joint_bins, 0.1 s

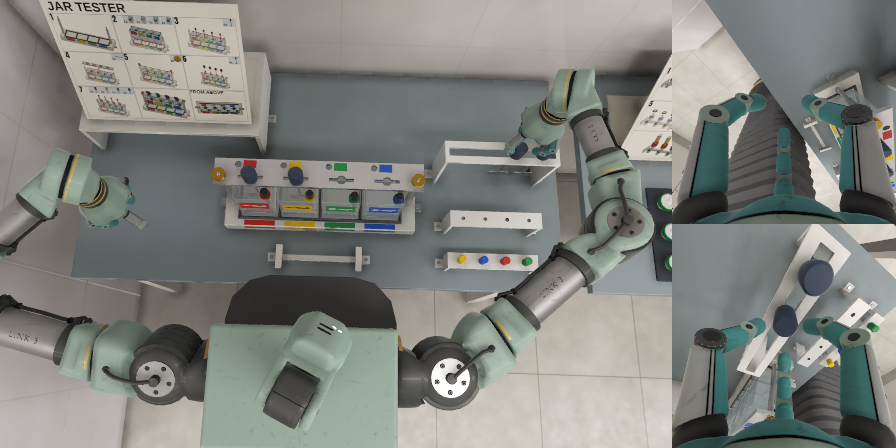R joints 98 56 -107 68 -111 98 -18, 548 -473 228, -1 1 -100, -100 0 1, 49, tips 0 -32 147, 28 16 146, -28 16 147. L joints 114 82 -104 129 -120 117 7, 331 391 300, 0 -1 -100, 100 -2 0, 47, tips 0 31 147, 27 -16 147, -27 -16 147. Torso joints 417. Base. Camera 80 -44 1283, 24 0 -97, 3 -100 0

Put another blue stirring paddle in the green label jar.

128 128 128 128 128 128 128 88 128 128 128 128 128 128 128 128 128 128 128 128 128 128 128 128 85 128 128 128 128 128 128 128 128 128 128 128 128 128
